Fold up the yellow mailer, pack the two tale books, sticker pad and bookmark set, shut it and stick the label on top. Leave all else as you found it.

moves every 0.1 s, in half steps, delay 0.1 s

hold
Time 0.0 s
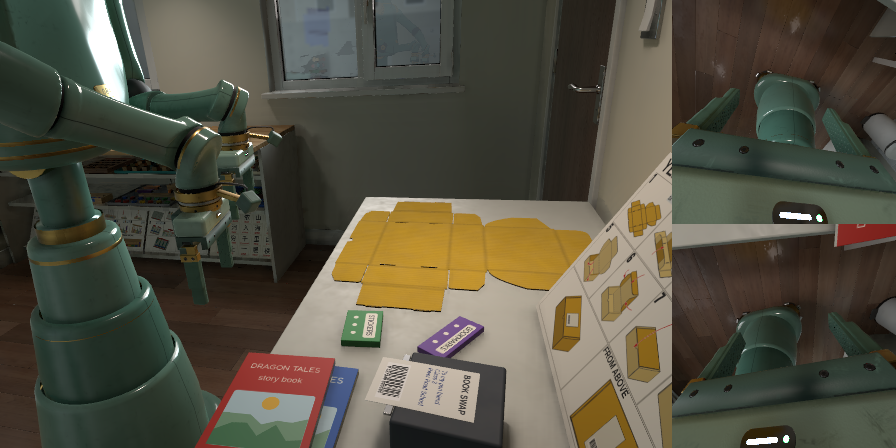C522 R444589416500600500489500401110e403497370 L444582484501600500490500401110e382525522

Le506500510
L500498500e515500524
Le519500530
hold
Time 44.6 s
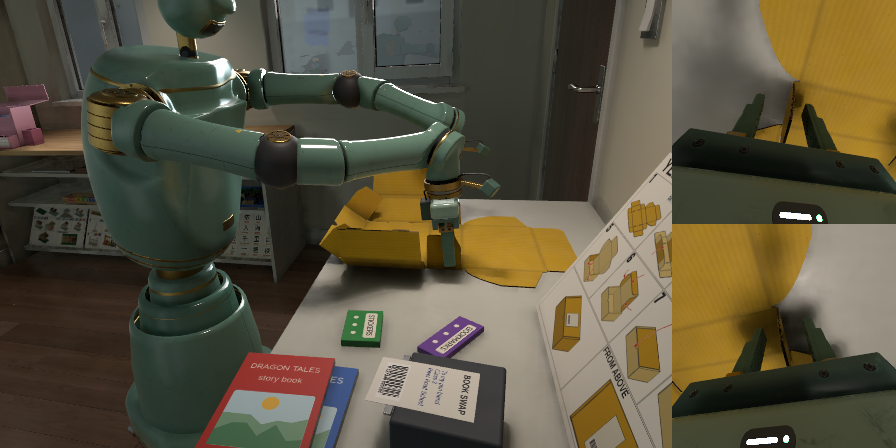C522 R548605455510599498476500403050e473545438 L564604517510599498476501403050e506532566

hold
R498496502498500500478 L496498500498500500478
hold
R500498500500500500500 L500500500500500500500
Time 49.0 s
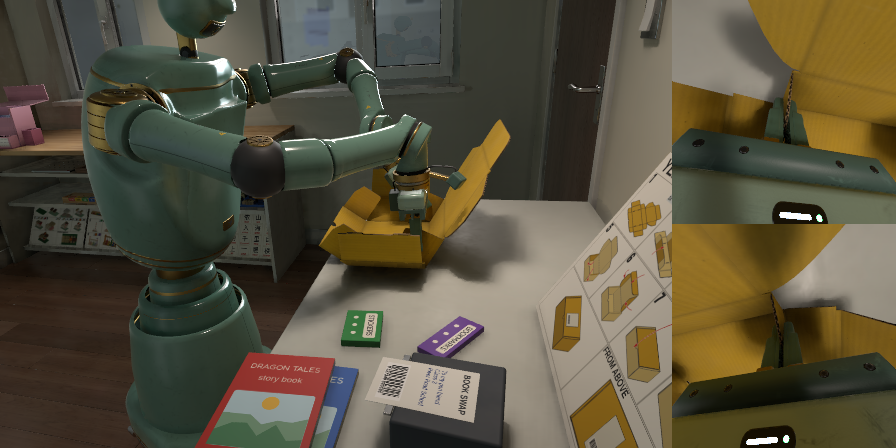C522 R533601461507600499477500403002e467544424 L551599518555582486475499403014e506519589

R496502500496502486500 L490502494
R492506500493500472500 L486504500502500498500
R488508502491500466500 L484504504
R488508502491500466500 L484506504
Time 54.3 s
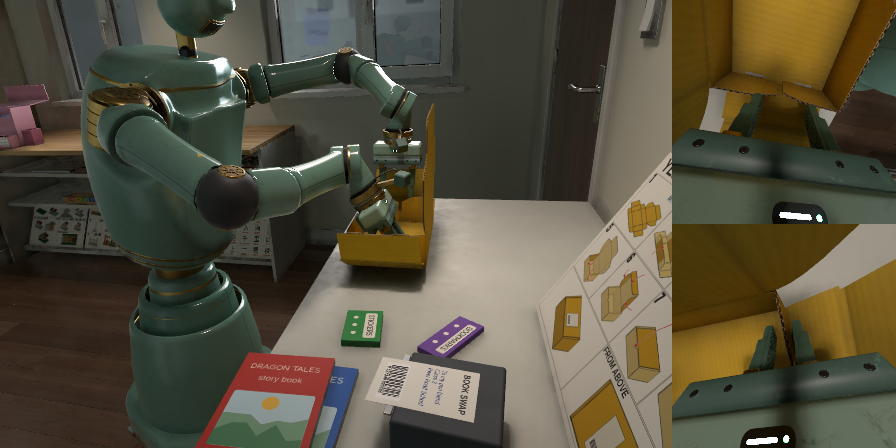C522 R530604462552584487476500403022e456552413 L532593525500600500403500524056e506518590

R496492500500500500503
R478464503
R460434505500500500503
R456422499
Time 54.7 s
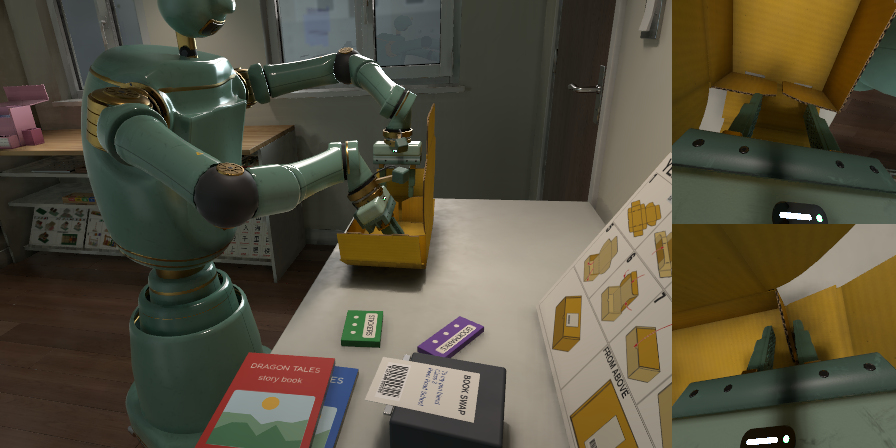C522 R527601463552585488476500403025e456550411 L532593525500600500403500524056e506518590

R462424485500500502505
R473432465500500504500
R483438446500500504504
R490444430500500504500
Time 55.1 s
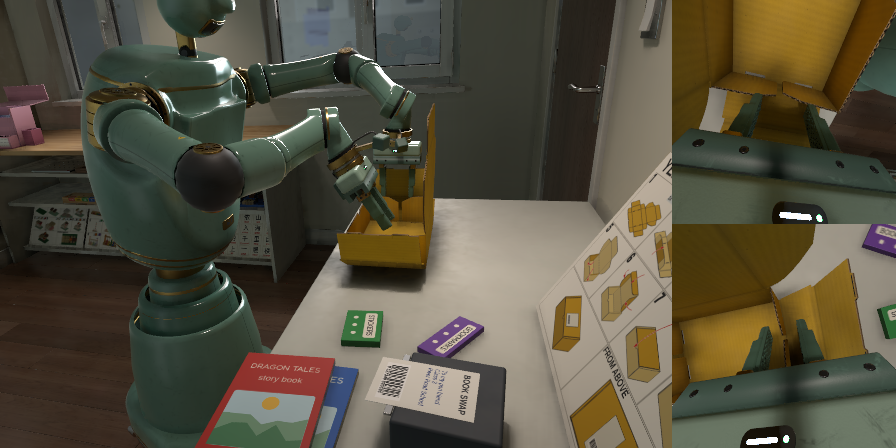C522 R519583458551585488477500403037e450539403 L532593525500600500403500524056e506518590

R494452420500500504505
R492466416
R488482414500502502505
R486502414500502502500
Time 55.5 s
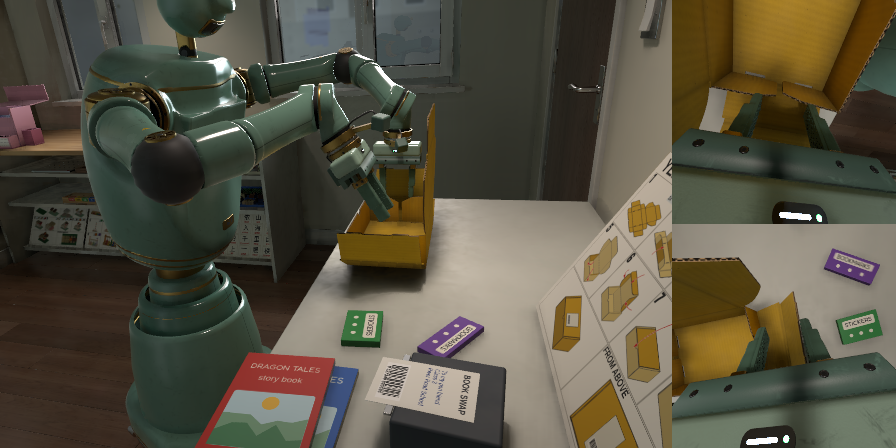C522 R517574440550586488477500403047e438535394 L532593525500600500403500524056e506518590

R484522416500500502503
R484544432
R489560454
R495576478
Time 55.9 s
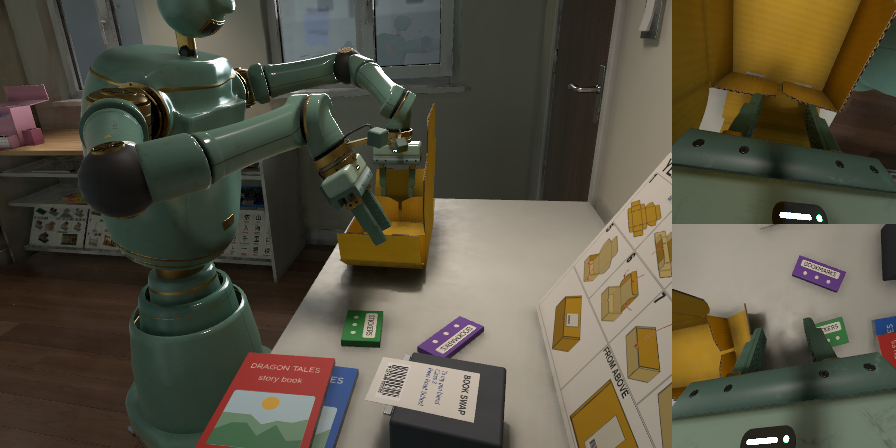C522 R514579425549587489477500403050e428537389 L532593525500600500403500524056e506518590

R498582496
R500554502
R500518502
hold
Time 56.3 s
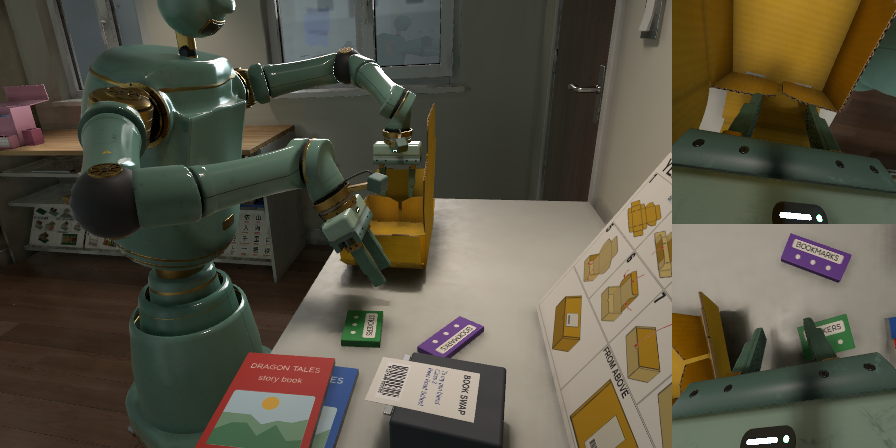C522 R513594422549587488477500403050e426544389 L532593525500600500403500524056e506518590

hold
R505494524
R511488550500502500500e538496513
R513482556
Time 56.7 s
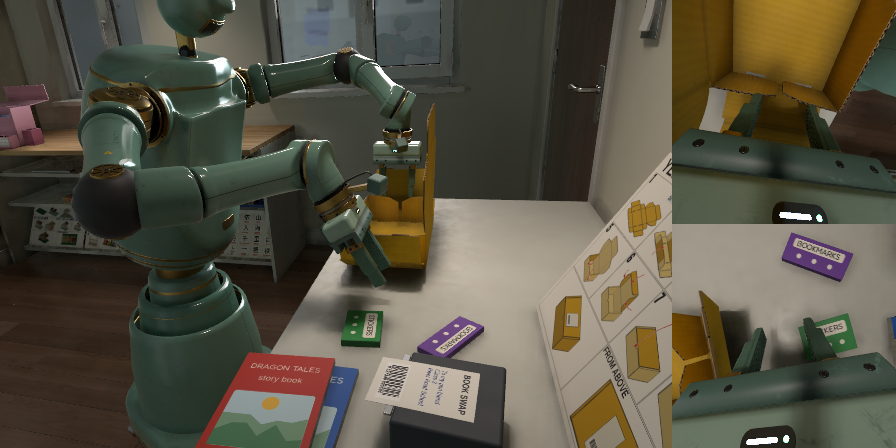C522 R514593426549587488476500403050e429543391 L532593525500600500403500524056e506518590

R511474550
R511468548
R511464546
R511466546
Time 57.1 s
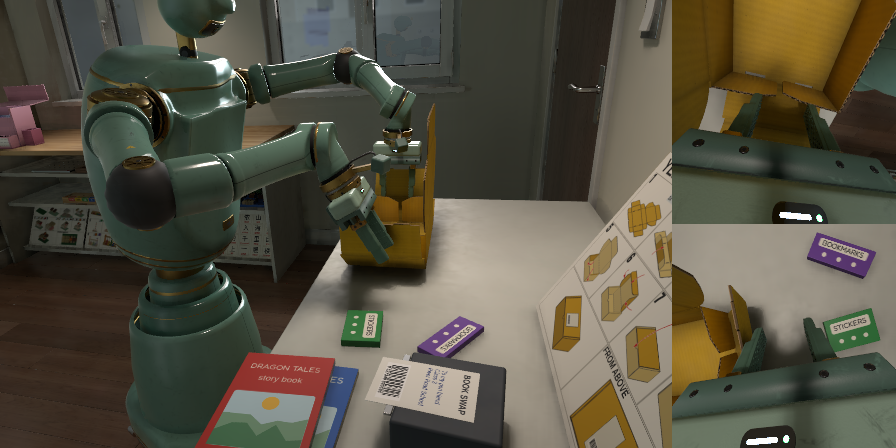C522 R516587437549587488476500403050e438542394 L532593525500600500403500524056e506519590

R513470550
R513474552
R513476554
R513484556
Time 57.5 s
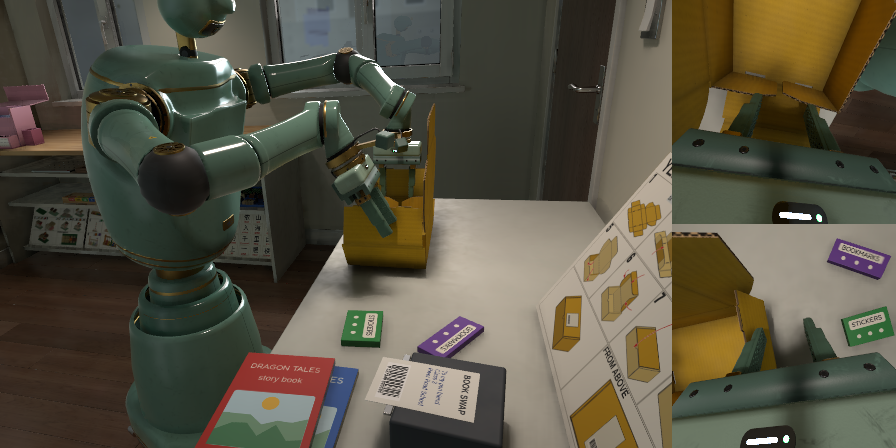C522 R519581448548587488476500403050e447539400 L532593525500600500403500524056e506519590

R513492556
R515504554
R513518552500500500505
R509532544
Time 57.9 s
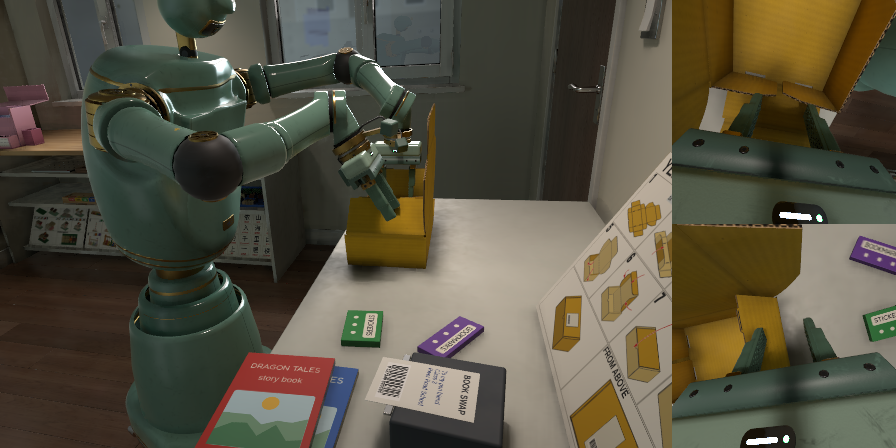C522 R522580460548587488475500403050e456539408 L532593525500600500403500524056e506518590

R507540530500500500506
R504540516
R500536508502500500494
R500534504
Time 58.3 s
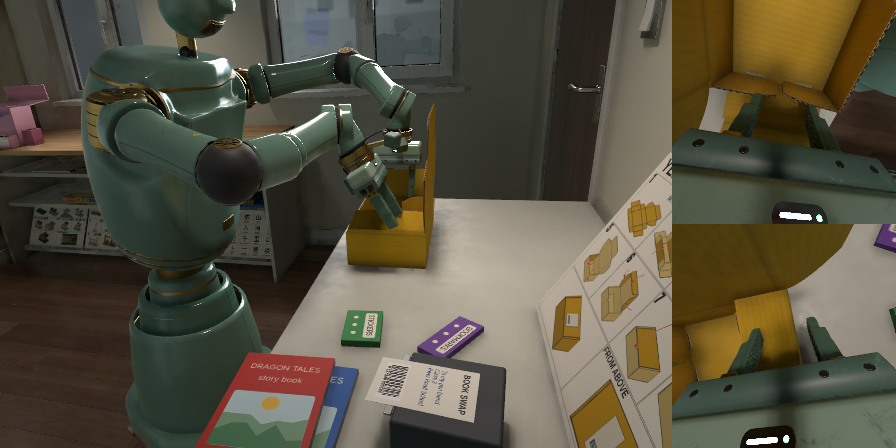C522 R524589466548587487475500403058e458544412 L532593525500600500403500524056e506519590

R500536502500498500486
R500536498
R498536496500500502491
R498532494
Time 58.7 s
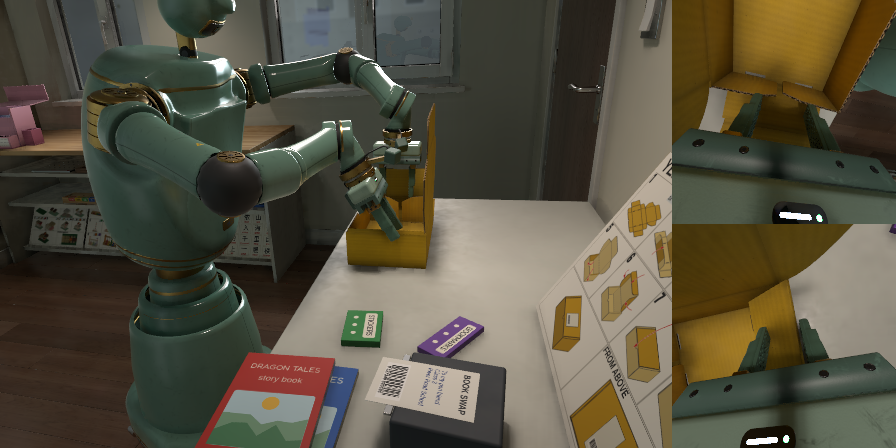C522 R524595466549586488476500403040e458547412 L532593525500600500403500524056e506519590

R498532494500500500492
R498530492
R498534494500498502492
R498532492
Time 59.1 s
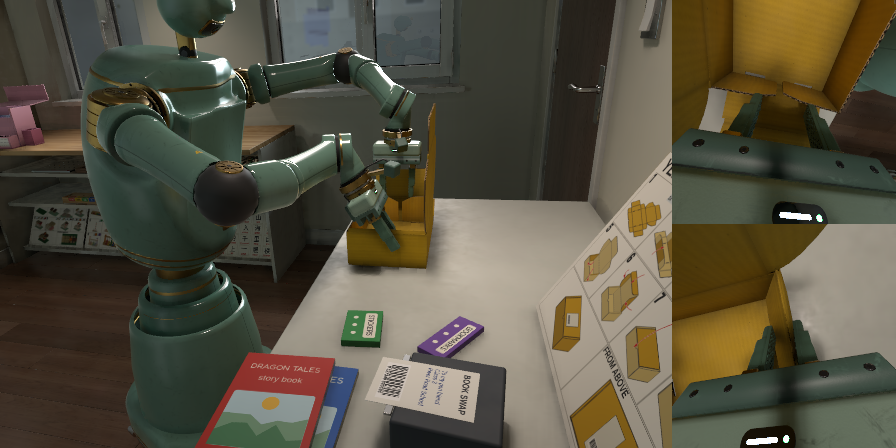C522 R524601465549586488475500403024e456551412 L532593525500600500403500524056e506519590

R498532494500500502491
R498522494
R500518500500500504496
hold
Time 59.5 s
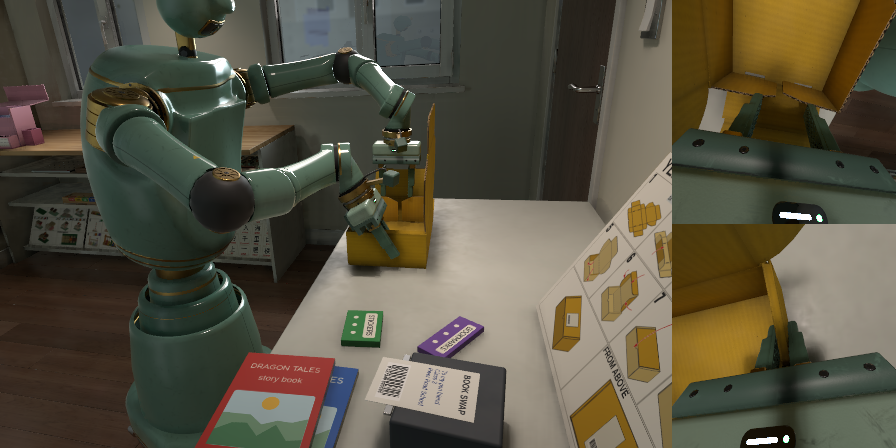C522 R523604464550586487475500403012e455553411 L532593525500600500403500524056e506519590

R502512502502500502495
R500512500
R500512500500500502500
R500514500
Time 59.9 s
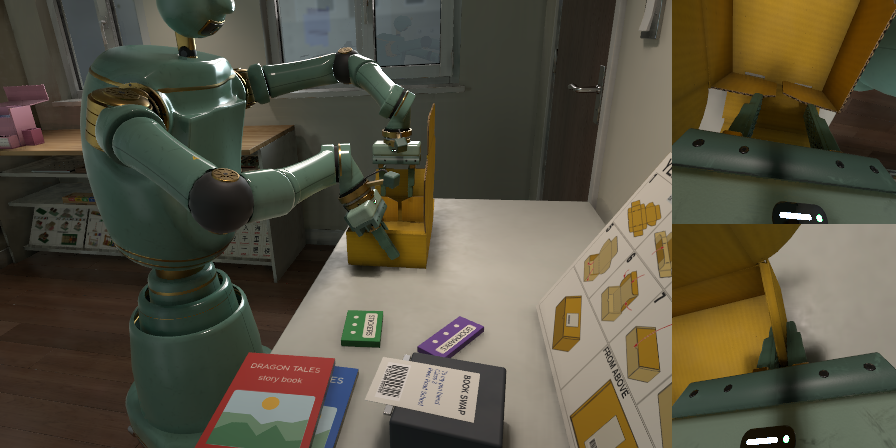C522 R523605463549586488475500403009e454553411 L532593525500600500403500524056e506519590

R502518502
R502524502
R502530502
R500538502
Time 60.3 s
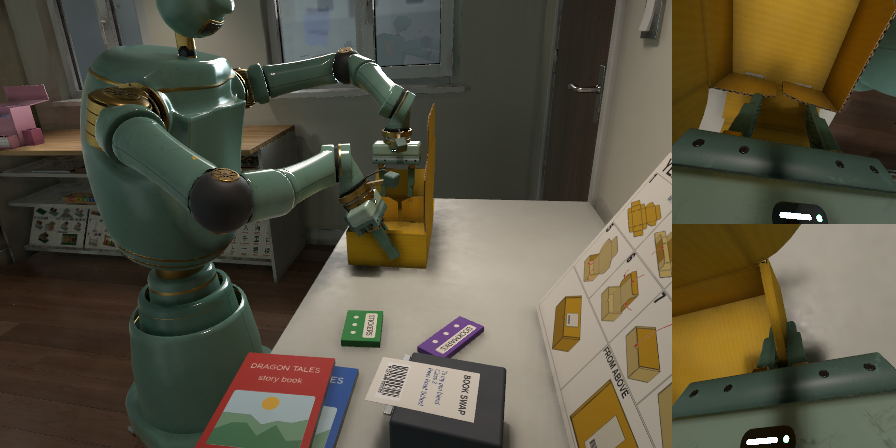C522 R523605463549586488475500403009e455553411 L532593525500600500403500524056e506519590

R500544502500500502508
R500542502
R504500500500500500500 L504502500500500500500
L504502500
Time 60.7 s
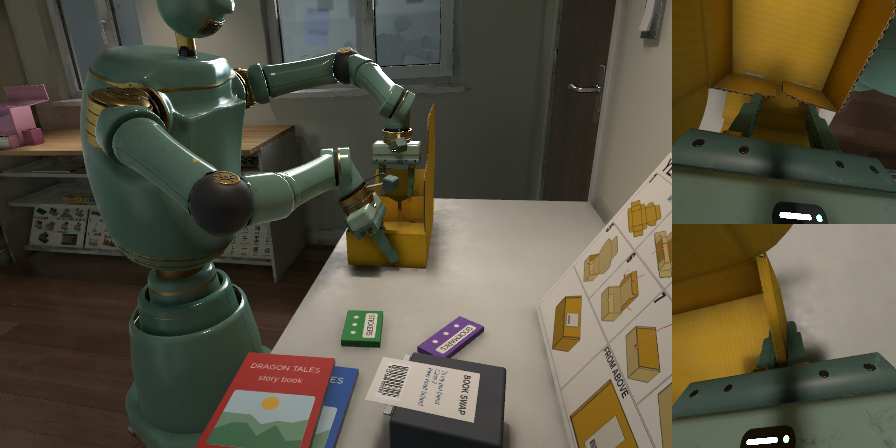C522 R523607463549586488476500403009e454554411 L532593525500600500403500524056e506519590

R504494500
hold
hold
R500506500
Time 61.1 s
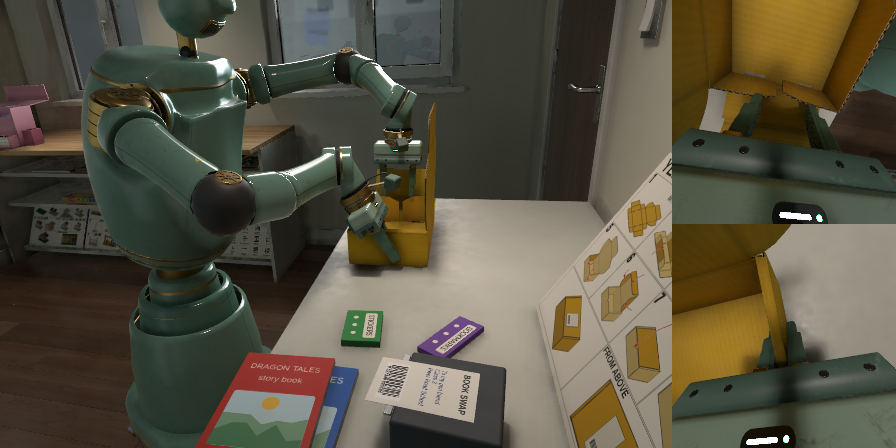C522 R524606463549586487475499403009e455554411 L533593525500600500403500524056e506519590

R500512500
R500516498500500498500
R500522498
hold
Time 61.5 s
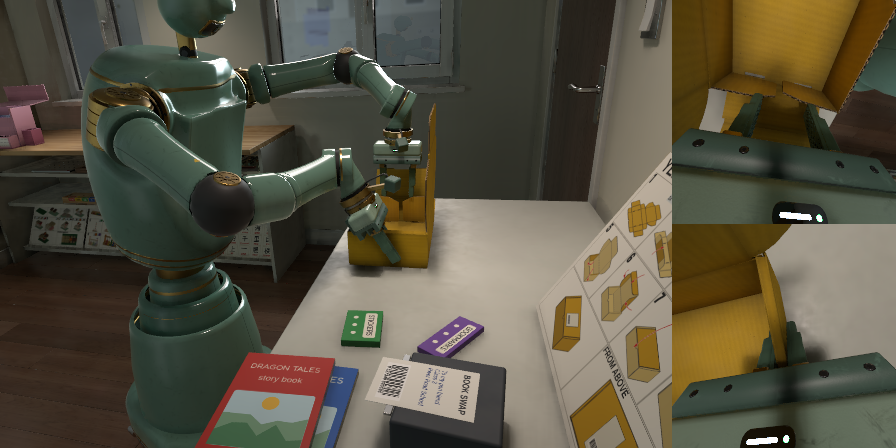C522 R524607463549586488475500403009e454554411 L532593525500600500403500524056e506519590

R498522498500500500500
hold
hold
R498508498
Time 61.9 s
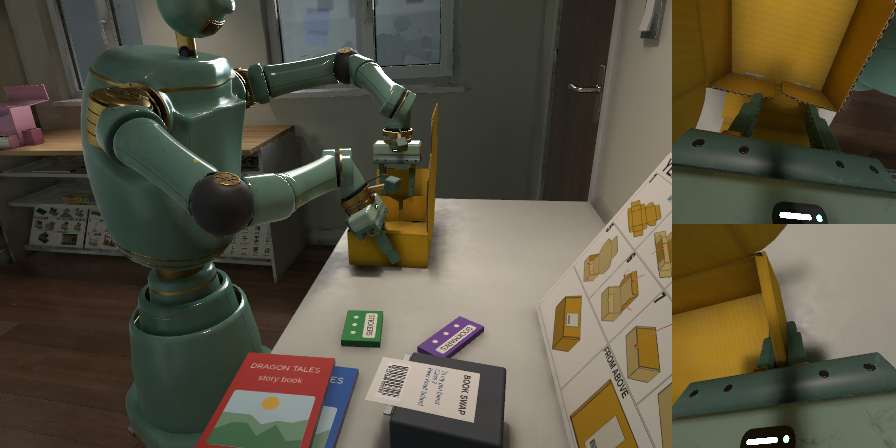C522 R524607463549586488475500403009e454554411 L532593525500600500403500524056e506519590

R498496498500500500510
R500494498500500498504
hold
hold
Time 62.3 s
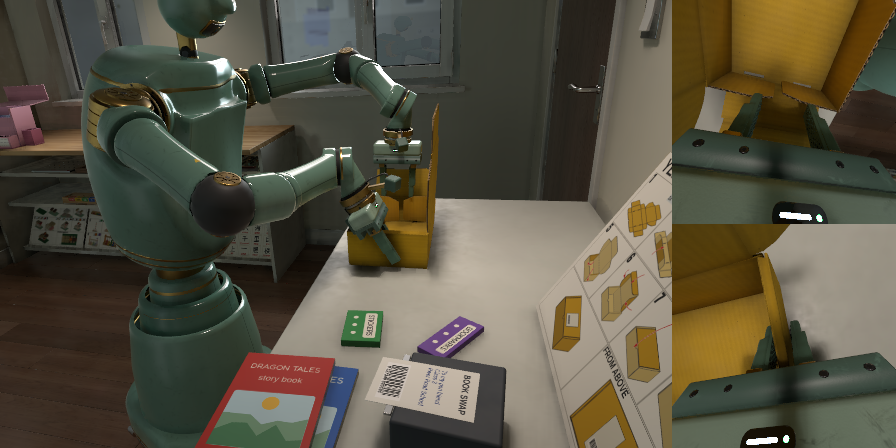C522 R524606463549586488475500403013e454554411 L532593524500600500403500524056e506518590

hold
R498504500
R498508500500500500496
R500510500
R500510500500500500497
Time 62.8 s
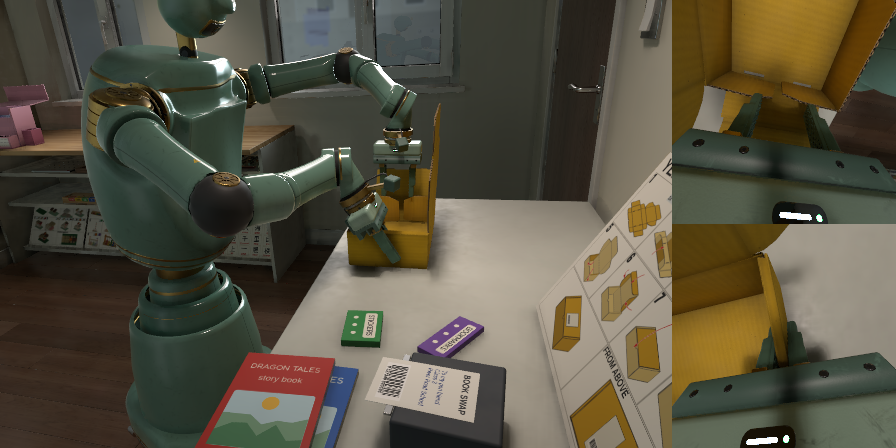C522 R523606463550586487475500403010e454554411 L532593524500600500403500524056e506518590

hold
hold
hold
R500510502
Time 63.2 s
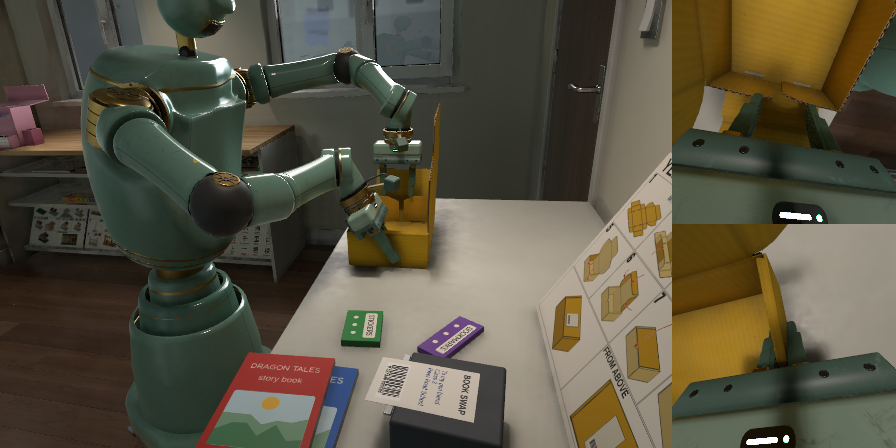C522 R523606463550586487475500403009e454554411 L532593525500600500403500524056e506519590

R500516502
R500520502
hold
hold
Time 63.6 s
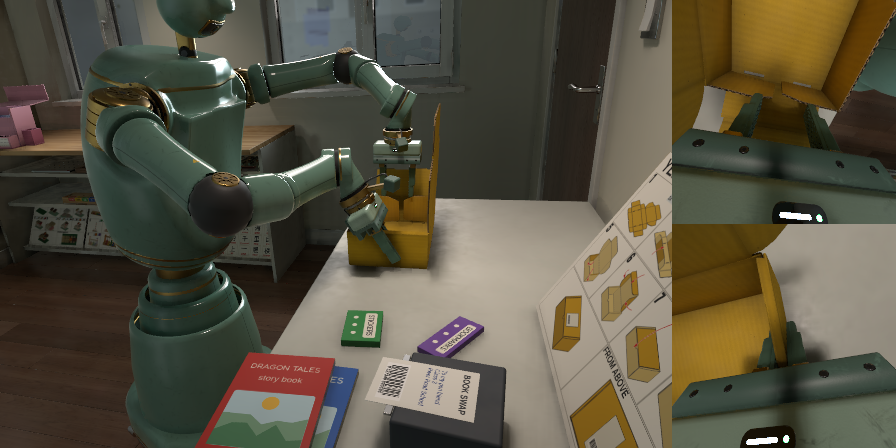C522 R523606463550586487475500403009e454554411 L532593525500600500403500524056e506519590

R500520502500498500505
hold
hold
R500514500
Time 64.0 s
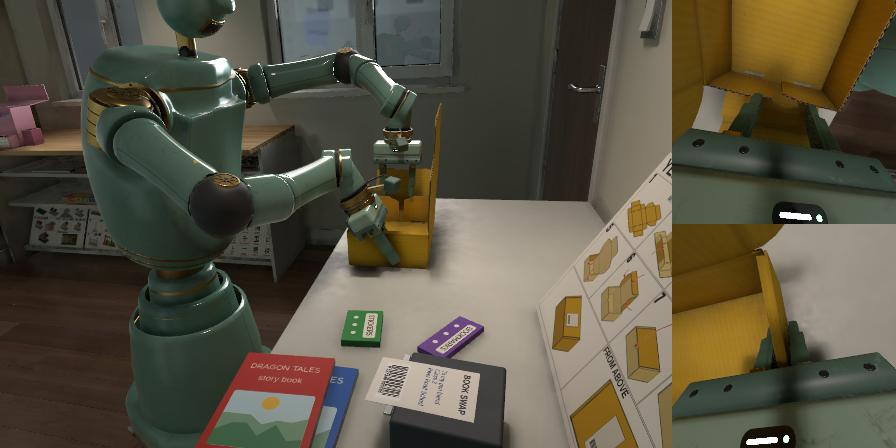C522 R523607463549586488476500403014e454555411 L532593525500600500403500524056e506519590

hold
R500514500500500498497
hold
hold
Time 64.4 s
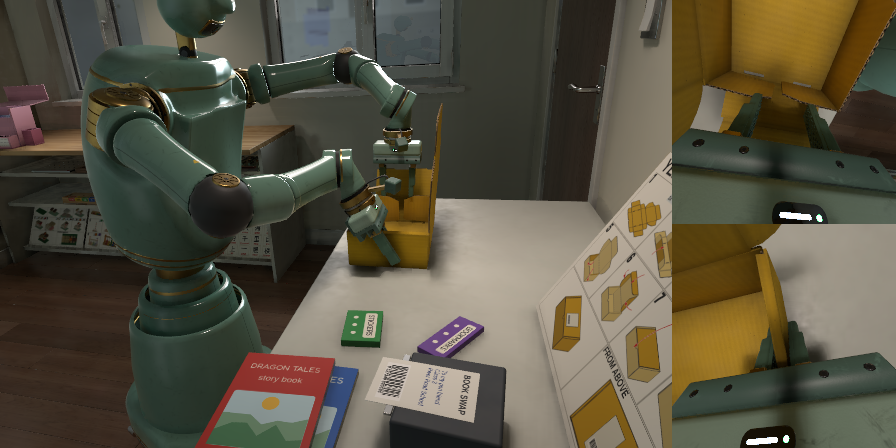C522 R523607463549587489476501403012e454555411 L532593525500600500403500524056e506519590

hold
R502514500498500498494
hold
hold
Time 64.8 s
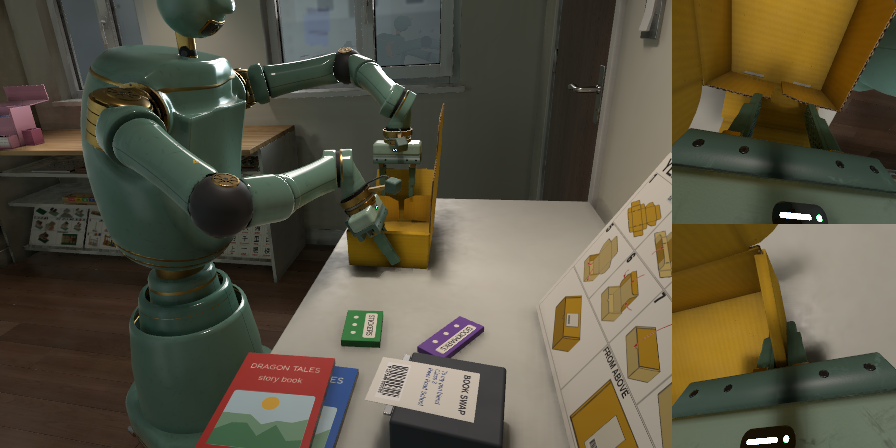C522 R523607463548587488476500403009e454555411 L532593525500600500403500524056e506518590

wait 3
R502518500500500496510
R502520500
R500520500
hold
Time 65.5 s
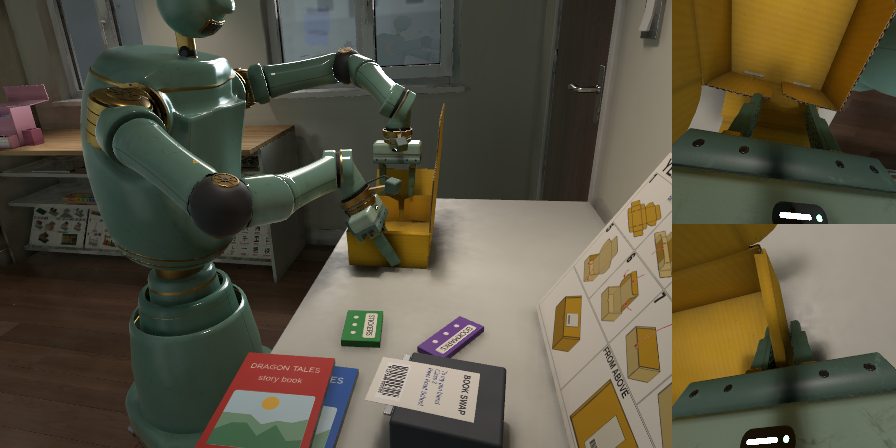C522 R523607463549587489476501403019e454555411 L532593525500600500403500524056e506518590

R502520500
R502520500498500496491
hold
hold
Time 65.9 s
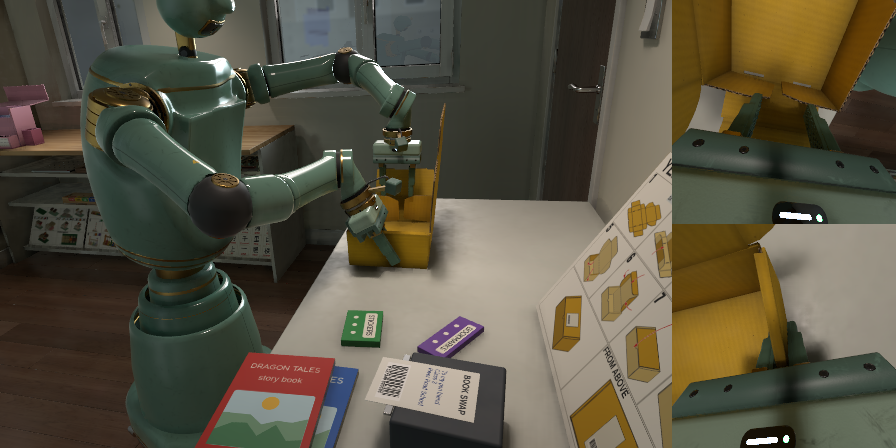C522 R523608463548587489476501403010e454555411 L532593525500600500403500524056e506519590

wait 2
R502512500498500496497 L504482498
R502508500 L504460498500496498496
R502506500 L500452502498486494500
L494452508496476492496
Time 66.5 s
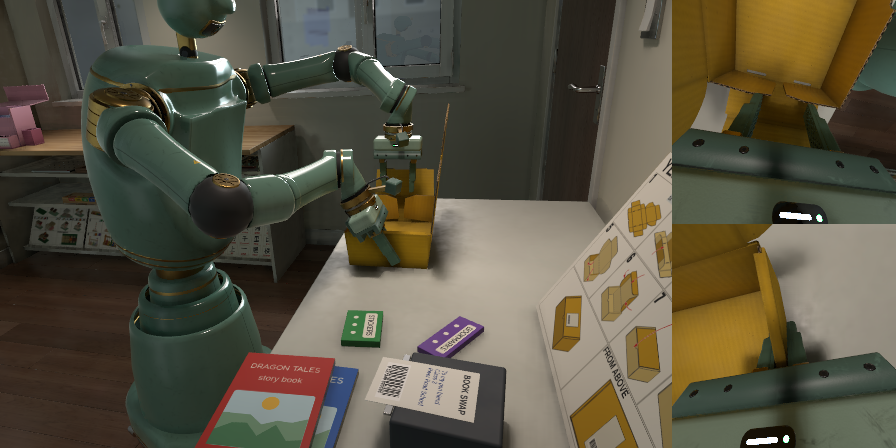C522 R523608463548587488476500403009e454555411 L533589524500600500403500523053e506516590

L492454512496470490500
L492458514496466490496
L492464516496466490500
L496468520494466490500
